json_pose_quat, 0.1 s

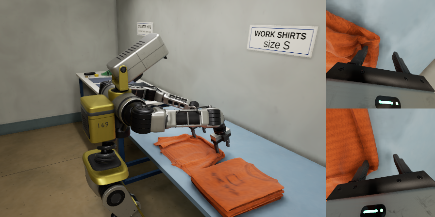R 614 -101 40, 31 1 -95, 95 1 31, 70. L 610 114 39, 31 0 -95, 95 2 31, 70. Base. Camera -301 -989 724, 47 82 -34, 87 -49 2
{"right": {"position": [0.614, -0.101, 0.040], "rotation": [0.108, 0.694, 0.703, 0.111], "gripper": 0.070}, "left": {"position": [0.610, 0.114, 0.039], "rotation": [0.111, 0.692, 0.705, 0.110], "gripper": 0.070}, "base": [0.000, 0.000, 0.000]}

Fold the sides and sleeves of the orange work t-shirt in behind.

{"right": {"position": [0.616, -0.101, 0.052], "rotation": [0.107, 0.697, 0.701, 0.110]}, "left": {"position": [0.612, 0.114, 0.046], "rotation": [0.108, 0.693, 0.705, 0.108]}}
